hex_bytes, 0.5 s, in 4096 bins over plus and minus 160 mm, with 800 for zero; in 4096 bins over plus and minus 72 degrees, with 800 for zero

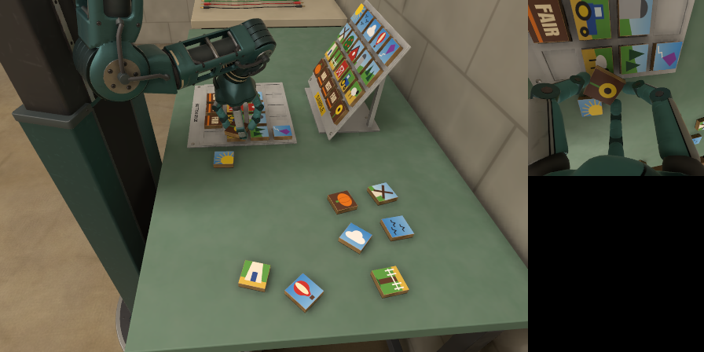R -43 498 688, 14 99 6, 87 -10 -48, 44, tips 0 -51 153, 17 10 153, -18 10 152. Base. Camera 1378, 1 69 72, 100 -1 0

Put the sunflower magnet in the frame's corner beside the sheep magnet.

80948985A7E480D4BECCF800800800800800800800800800800800800
